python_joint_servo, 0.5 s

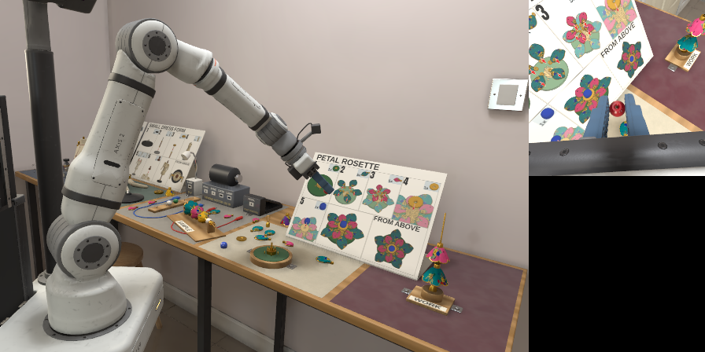R joints -38 15 109 -60 29 -97, 590 295 214, 73 4 -68, 4 -100 -1, 19. Torso joints 352. Base. Camera 385 -695 475, 3 97 -23, 100 -2 5
arm.servo_j([-0.663, 0.254, 1.902, -1.050, 0.505, -1.695])
arm.gripper.move(0.019)
torso.move(0.352)
base.move(0.000, 0.000, 0.000)

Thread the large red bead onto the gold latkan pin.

arm.servo_j([-0.459, 0.338, 1.715, -0.903, 0.546, -1.873])
arm.gripper.move(0.015)
